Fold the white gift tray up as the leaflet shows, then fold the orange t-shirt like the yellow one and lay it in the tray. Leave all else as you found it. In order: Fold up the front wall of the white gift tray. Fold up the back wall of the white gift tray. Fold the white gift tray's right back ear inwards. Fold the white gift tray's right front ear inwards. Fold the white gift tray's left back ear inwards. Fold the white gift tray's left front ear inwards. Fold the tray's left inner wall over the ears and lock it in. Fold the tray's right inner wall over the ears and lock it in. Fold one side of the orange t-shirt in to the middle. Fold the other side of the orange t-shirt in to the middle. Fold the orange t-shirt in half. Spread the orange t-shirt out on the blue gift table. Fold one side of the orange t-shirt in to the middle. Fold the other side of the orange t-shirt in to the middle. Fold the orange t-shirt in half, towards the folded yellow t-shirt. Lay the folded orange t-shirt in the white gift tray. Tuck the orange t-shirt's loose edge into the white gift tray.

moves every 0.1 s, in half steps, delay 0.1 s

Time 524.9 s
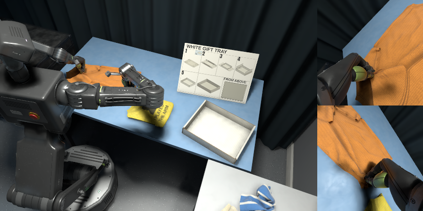C550 R456763499502598479491521597000t513544624i522550626m505554628r488547622l473549609e498692423 L380761536498600497452497412000t513457625i522449626m502448627r487453622l472451610e296685518

L499502502
hold
hold
hold
hold
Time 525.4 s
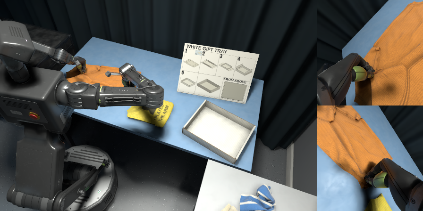C550 R456763500502598479491521597000t513544624i522550626m505554628r488547622l473549609e498692423 L380762536498600497452497412000t513457625i522449626m502448627r487453622l472451610e296686518

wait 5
Rt506532483i497481491m500486492r500502500l499501500 Lt507462481i497521490m503512494r500499500l500499500
Rt504514493i498495497m499498496r499510501l499507501 Lt505482492i499504498m502501497r500492500l499495500
Rt502489500i499513500m500512498r499523502l498517501 Lt502508499i499490500m501491498r500482500l499484501
Rt503478500i500519499m501516498r500521500l500523500 Lt503515499i499483499m500485498r500481500l500479500
Rt503475501i499519500m501516499r501514499l501516499 Lt503521499i499482500m500486499r501487500l501485499
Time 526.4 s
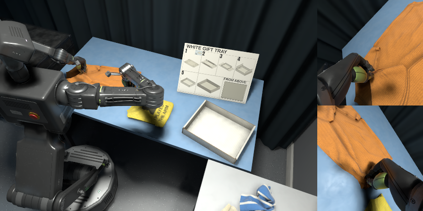C550 R456763500502598479491521597003t513541623i521557626m503560626r487563623l471561610e498692423 L380762536498600497452497412001t514459624i522443626m504442625r487441622l471440610e296686518

Rt501485500i500512499m501509499l501508499 Li500489499r501493500l501492499
Rt500496500i500504500m500503500l501503500 Lt500507500i500497500m500497500
Rm500499500 Lt499501501i500501500
Ri500499500
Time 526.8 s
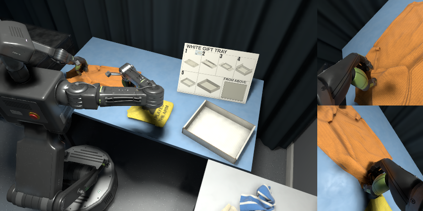C550 R456763500502598479491521597036t515521624i521572625m504572625r488571622l473574610e498692423 L380762536498600497452497412032t515477624i521430625m504430625r488430622l473428609e296686518

R497498501i500499500 L499500502
R498498504503500499500 L500500504t500499500
R498498508 L500502504
R499498511504500502500 L501502507
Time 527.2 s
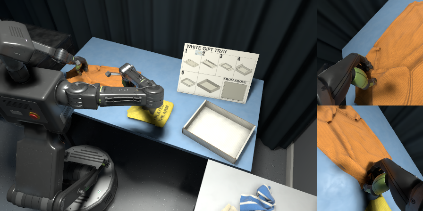C550 R456763500502598480491520598034t515522624i521571625m504571625r488571622l473574610e498692424 L380763537498600497452497412031t515476625i521431626m504430625r488430622l473428609e297686518

R499498511504500502500 L501502507
R499496513504500500500 L502502510
R498496514504500500500 L502500510
R500498513506500501500 L502498510
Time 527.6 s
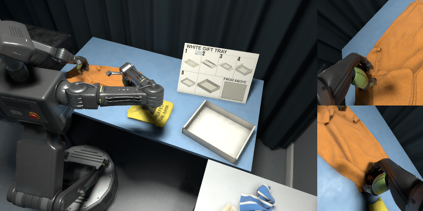C550 R456763503501599483490517598034t515522624i521571625m504571625r488571622l473574610e497692425 L381764539498600497452497412030t515476625i521431626m504430625r488430622l473428609e297687518

R500498513e499494511 L504498511
R499496515504500500500 L504498511
R498496514507500499500 L503498512
R498498510 L502498510
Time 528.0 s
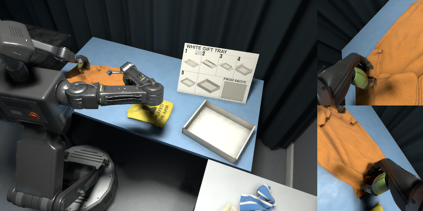C550 R457763507501599486490514599034t515522624i521571625m504571625r488571622l473574610e497692427 L382764542498600497452497412030t515476625i521431626m504430625r488430622l473428609e299687518

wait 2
R498498499
hold
R498494499 L497494501
R498488499 L496490503
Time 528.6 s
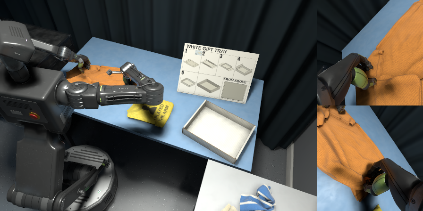C550 R457763508501599488490512599034t515522624i521571625m504571625r488571622l473574610e497692427 L383764543498600497452497412030t515476625i521431626m504430625r488430622l473428609e299687518

R499478502502502501500 L497482505500498500500
R501468507504504500500 L498474508501496498500
R503462512504504500500 L500466509503494499500
R503464517504504500500 L499464506503492499500
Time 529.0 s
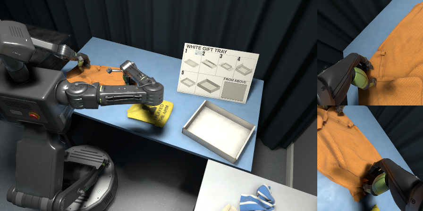C550 R457759509501599489492511599034t515522624i521571625m504571625r488571622l473574610e497691426 L382760545499600497454497411030t515476625i521431626m504430625r488430622l473428609e299685518

R505468522 L496466503503492499500
R508474526504502500500 L495468502501492498500
R511478534504502500500 L491468500500492500500
R512480541504502500500 L489470499500492500500
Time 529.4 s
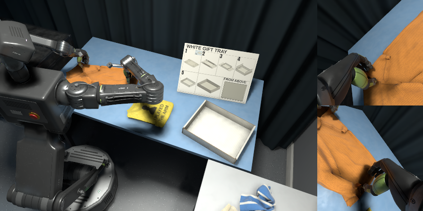C550 R459752514500600492494508600034t515522624i521571625m504571625r488571622l473574610e497690428 L382753546500600499459499409030t515476625i521431626m504430625r488430622l473428609e298681518

R515480549506504501500 L487470500503490499500
R518482555506504501500 L485472499503490499500
R520486560507502499500 L484472497500490500500
R520490565 L482474496500488500500
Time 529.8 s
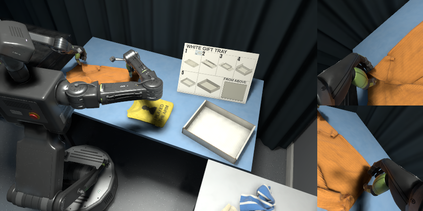C550 R462749525499600496496504600034t515522624i521571625m504571625r488571622l473574610e496690434 L380747546500600500466500406030t515476625i521431626m504430625r488430622l473428609e297678517

R518494557504502500500 L482480496500490500500
R514494542504502500500e492494532 L486486496500492500500
R507496523e494494517 L493490497e501488498
R503496508503500499500
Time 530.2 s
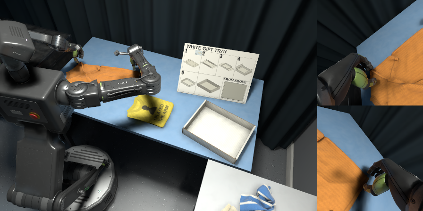C550 R466748537499600499497501600034t515522624i521571625m504571625r488571622l473574610e494690443 L377743546500600500473500404030t515476625i521431626m504430625r488430622l473428609e295675517

L497498496
hold
hold
R497498501t500502500i500499500r500497500l500496500 L501500498501494498500t500501500i500499500r500499500l500499500
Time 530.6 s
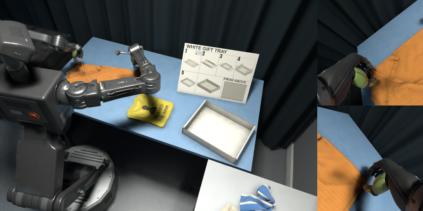C550 R467748539499600500497500600034t515522624i521571625m504571625r488571622l473574610e494690443 L377743545500600500473500404030t515476625i521431626m504430625r488430622l473428609e295674517

R501500503500502500500t501513497i500494499m500497499 L504504497503488499500
R505506504500506500500t500505500i500498500m500499500 L509510495502482501500
R506510505501508498500t501515496i500492498m500495499 L511516494502476501500
R506512507501508498500t500499500i500499500m500499500 L514520493503472499500
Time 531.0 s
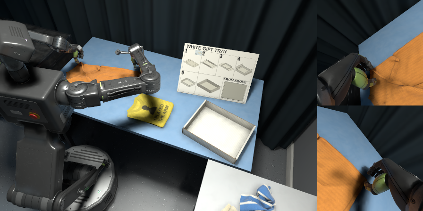C550 R468748540499600500499500600023t516530623i521568625m504569625r488569622l473571610e494690444 L378744545500600501481501402032t515477625i521430626m504430625r488429622l473428609e298675517

R506512507500508500500t500509498i500494499m500496499 L514520493503472499500
R506512507500508500500t499491503i500503502m500501501 L512520493503472499500
R506514507500508500500i500503501 L512522493503472499500
R504516506500508500500 L511522494503474499500
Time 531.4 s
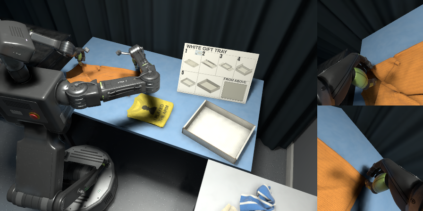C550 R470752541499600500506500600015t516535622i521564624m504566624r488569622l473570610e493691446 L381749544500600503503503400032t515477625i521430626m504430625r488429622l473427609e308678519

R505516504500508500500 L511524494502476501500
R503516504501508498500 L509524495500478500500
R503518504501506498500 L510524493500478500500
R500520504500506500500 L509524495502478501500
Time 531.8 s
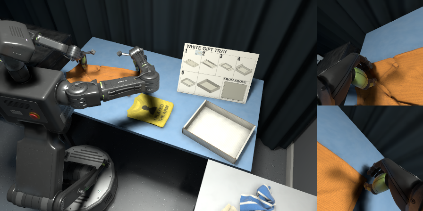C550 R471756543500600500512500599026t515526625i521567625m504568625r488569622l473570610e492693447 L384755543499600503521503402032t515477625i521430626m504430625r488429622l473427609e316683519

R500520504500506500500 L509526495502480501500
R501520503501506498500 L507526494501482498500
R501518503500506500500 L504524495501484498500
R499514502 L504516497502490501500
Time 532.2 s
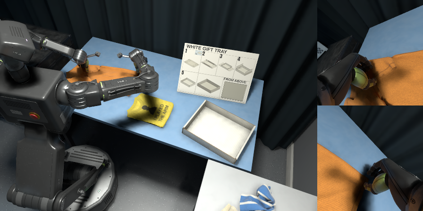C550 R472761544500600500516500599026t515526625i521567625m504568625r488569622l473570610e492695449 L386761542499600504536504407032t515477625i521430626m504430625r488429622l473427609e323688518

R498508499 L501510498500494500500
R498502499501502498500 L501504498500496500500
hold
hold
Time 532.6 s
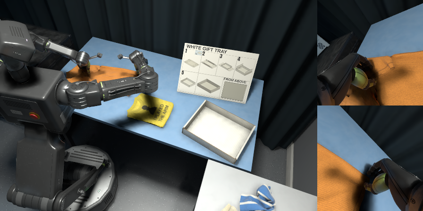C550 R472764545500600500518500598026t515526625i521567625m504568625r488569622l473570610e491696450 L387763542498600504542505409032t515477625i521430626m504430625r488429622l473427609e326691518

hold
hold
R496500498 L498500495
R495504497 L500504491
R495506497 L500506491
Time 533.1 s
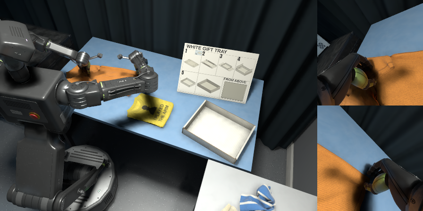C550 R472764545500600500518500598026t515526625i521567625m504568625r488569622l473570610e491696450 L387764542498600504542505409032t515477625i521430626m504430625r488429622l473427609e326691518

R495504497 L499506493
R496504498 L499504497
R496504498 L499504497
hold
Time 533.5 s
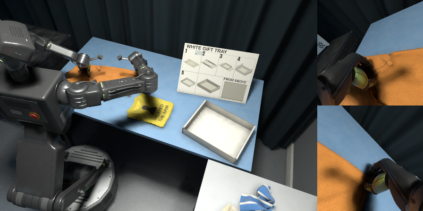C550 R471766545500600500518500598026t515526625i521567625m504568625r488569622l473570610e491697450 L387765541498600504542505409032t515477625i521430626m504430625r488429622l473427609e327692518

L498498499
Rt500499500
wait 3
R497498496t500505500i500496500m500495500r500494500l500495500 L497498501t500494500i500506500m500504501r500506500l500505500
R496498494 L496498503
R497500492t500505500i500495500m500495500r500494500l500494499 L496498505t500494500i500506500m500505500r500506500l500505500
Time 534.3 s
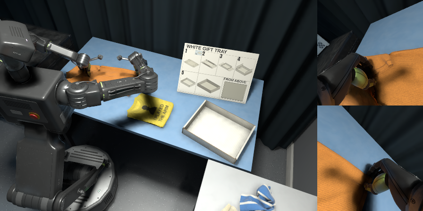C550 R471766544500600500518500598025t515527624i521567625m504567625r488567622l473569610e491697450 L387766541498600504542505409030t515476625i521431626m504431625r488431622l473429609e327692517

R497500492t500505500i500495500m500495500r500494500l500494499 L494498504t500495500i500507500m500506500r500506500l500505500
R497498492t500505500i500495500m500495500r500494500l500495500 L493498506t500495500i500506500m500506500r500506500l500505500
R497500492t500505500i500495500m500495500r500494500l500496500 L495498506t500495500i500507500m500506500r500506500l500506500
R497500492t500505500i500495500m500495500r500494500l500496500 L496498505t500495499i500507499m500506499r500506500l500506500
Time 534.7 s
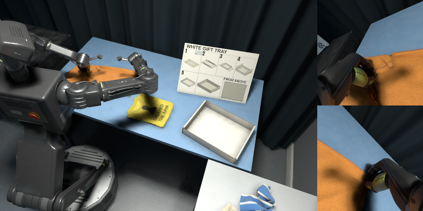C550 R471766543500600500518500598012t515533625i521560625m504560626r488559622l473561609e491697449 L387766542498600504542505409015t515468625i521439626m504438626r488439622l473436609e326692518

R497500492t500505500i500495500m500495500r500494500l500495500 L496498505t500494499i500507499m500506499r500506500l500506500
Rt500505500i500495500m500494500r500494499l500495500 L496498505t500495500i500506500m500506500r500506500l500506500
R498500495t500505500i500494500m500494500r500494499l500495500 L496500505i500505500m500505500r500506499l500506500
Rt500507499i500494499m500493499l500495500 L496500503t500496500i500507499m500505500r500506499l500506500
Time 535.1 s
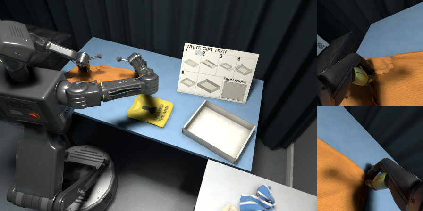C550 R471766542500600500518500598002t514538625i521555626m504555626r488551622l473556609e492697448 L386766544498600504542505409002t515463624i521446626m504445625r488446622l472443610e326692518

Rt501508499i500493498m500493499l500495500 Lt500494500m500506500r500505500l500506500
Rt501510497i499493498m500496498l500496500 L496498500t500492500m500505500
Rt503524491i498486495m501492496 Lt501484495i499509497m500504498
Rt505536482i497479491m501488493 L498500499t503469486i497517492m501508495
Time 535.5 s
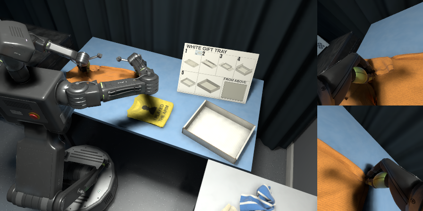C550 R471766542500600500518500598000t514539626i522552626m504552627r488547621l473550609e492697448 L386766544498600504542505409000t515463626i522449626m504450626r488453622l472450610e325692518

Rt506540478i498478489m501487492 Lt505459477i496524488m501511493
Lt505460478
Rt505538480i497479490m504489494 Li495522489
Ri497478489
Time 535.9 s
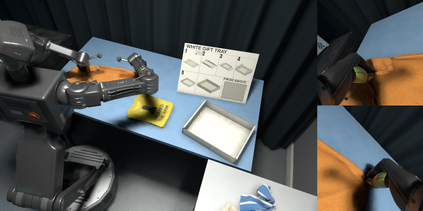C550 R470766542500600500518500598000t514543625i521550626m502550625r488547621l473549609e492697448 L386766544498600504542505409000t515460625i522450626m504451625r488453622l472451610e325692518

Rt505537480
Rm497486493
hold
Rt504536480
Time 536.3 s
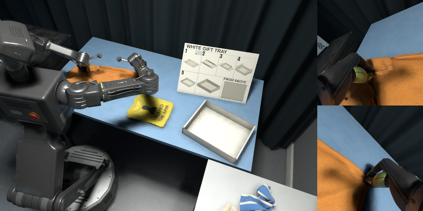C550 R471765542500600500518500598000t516544625i522550626m508552627r488547621l473549609e492697448 L386766544498600504542505409000t515460625i522449626m504451625r488453622l472451610e326692518

hold
hold
R499498497 L498496499
R499494497 L498494499
R500490500 L498488499
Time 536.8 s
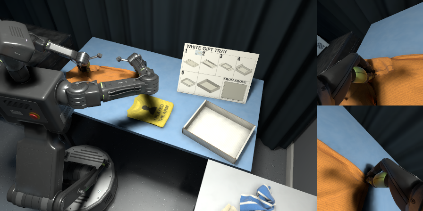C550 R471765542500600500518500598000t515544624i522550625m505552627r488547621l473549609e492697448 L386765544498600504542505409000t515460625i522449626m504451625r488453622l472451610e325692518

R500484500 L498484499498500499500
R498480499 L497482501
R497480501e500486504 L499480502i496523488
R497482501e500486504 L498478504
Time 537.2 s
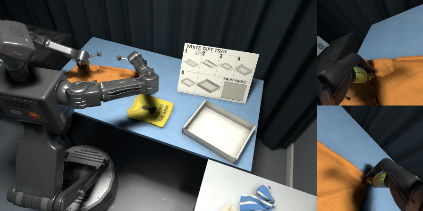C550 R471763542500600500518500598000t515544624i522550625m505553627r488547621l473549609e492696448 L386762545498600503542504409000t514460625i522449626m504451625r488453622l472451610e325690518

R497482501e501494498 L499478506500502500500
R499482502 L499478511500504500500
R499484502 L499478513500504500500
R499486502 L498478514500504500500
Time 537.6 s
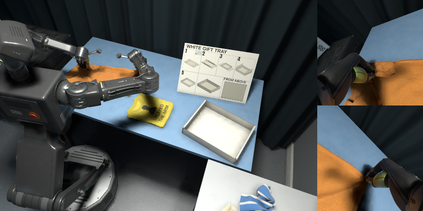C550 R471759542500600500518500598000t515544624i522550625m505553627r488547621l473549609e492694448 L386758547498600503540504408000t514460625i522449626m504451625r488453622l472451610e324687518

R499484502 L499476515501504498500
R499486502 L499482511501504498500
L499488506500504500500
R498496499
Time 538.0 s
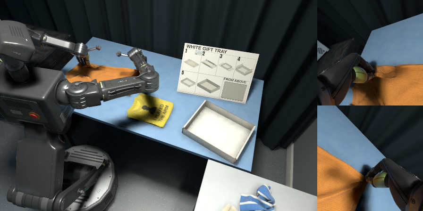C550 R471757543500600500518500598000t515544624i522550625m505553627r488547621l473549609e492693448 L387754550499600503537504407000t515460625i522449626m504451625r488453622l472451610e323685518

hold
hold
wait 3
L498496504
L498492510500502500500
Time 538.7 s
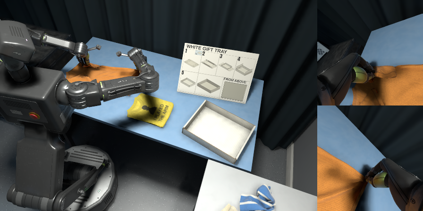C550 R471757543500600500518500598000t515544624i522550625m505553627r488547621l473549609e492693448 L387754550499600503537504407000t515460625i522449626m504451625r488453622l472451610e323684518

R497498501 L500488520500506500500
L500484529500508500500
R497498501 L500486533500510500500
L500488533501510498500
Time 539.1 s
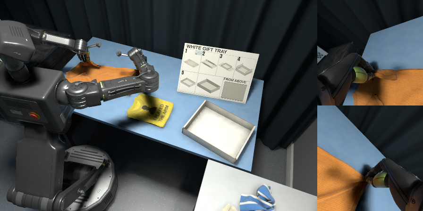C550 R471757543500600500518500598000t515544624i522550625m505553627r488547621l473549609e492693448 L387752555498600503532503405000t515460625i522449626m504451625r488453622l472451610e322683518

R497498501 L501490531501510498500
L502492529500510500500
R499498502 L502496529502510501500
R499500502 L502500529502510501500
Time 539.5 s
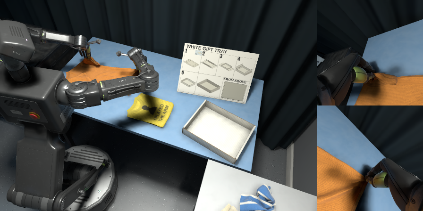C550 R471757544500600500518500598000t515544624i522550625m505553627r488547621l473549609e492694449 L388750562499600503525503403000t515460625i522449626m504451625r488453622l472451610e322683518

L502506529500510500500
R500500500 L502508529501512498500
R499500502 L501510527501512498500
R497502501 L501512527500510500500
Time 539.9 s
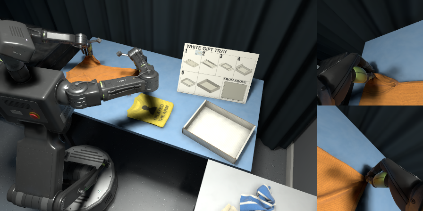C550 R471758544500600500518500598000t515544624i522550625m505553627r488547621l473549609e492694449 L389752569499600504517504401000t515460625i522449626m504451625r488453622l472451610e322684518

R497502501 L502514525500510500500
R499502502 L503514521500508500500
R499502502 L502510519503506499500
R499502502 L501508516503506499500
